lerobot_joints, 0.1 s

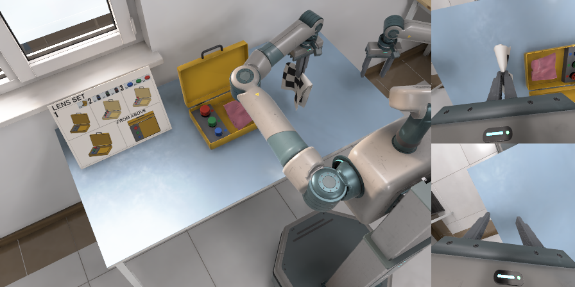R joints 86 69 -84 118 -90 92 -102, 504 -401 128, 0 0 -100, 50 87 0, 75. L joints 96 7 -83 85 95 -98 78, 598 -66 222, 0 0 -100, 1 100 0, 7. Torso joints 650. Base. Camera -238 726 1432, 49 -23 -84, -47 -88 -3
{"right_j1.pos": 85.7, "right_j2.pos": 69.3, "right_j3.pos": -83.9, "right_j4.pos": 117.6, "right_j5.pos": -90.4, "right_j6.pos": 92.4, "right_j7.pos": -101.8, "right_grip.pos": 59, "left_j1.pos": 95.7, "left_j2.pos": 6.6, "left_j3.pos": -82.8, "left_j4.pos": 84.7, "left_j5.pos": 94.9, "left_j6.pos": -98.1, "left_j7.pos": 78.0, "left_grip.pos": 6, "t1.pos": 649.8, "forward.pos": 0.0, "left.pos": 0.0, "turn_left.pos": 0.0}

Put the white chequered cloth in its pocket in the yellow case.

{"right_j1.pos": 85.7, "right_j2.pos": 69.3, "right_j3.pos": -83.9, "right_j4.pos": 117.7, "right_j5.pos": -90.4, "right_j6.pos": 92.4, "right_j7.pos": -101.8, "right_grip.pos": 59, "left_j1.pos": 95.8, "left_j2.pos": 11.6, "left_j3.pos": -83.5, "left_j4.pos": 83.5, "left_j5.pos": 94.8, "left_j6.pos": -98.0, "left_j7.pos": 72.1, "left_grip.pos": 4, "t1.pos": 649.5, "forward.pos": 0.0, "left.pos": -0.1, "turn_left.pos": 0.0}
